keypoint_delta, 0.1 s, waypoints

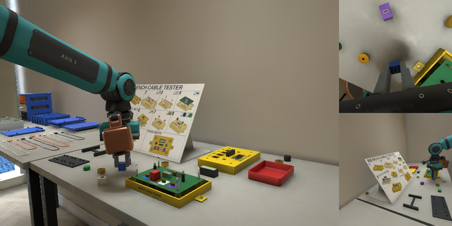R -149 240 721, 0 100 0, 100 0 7, 21. Camera 281, 0 13 99, 100 3 0

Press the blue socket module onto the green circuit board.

R510458491510500500488500498
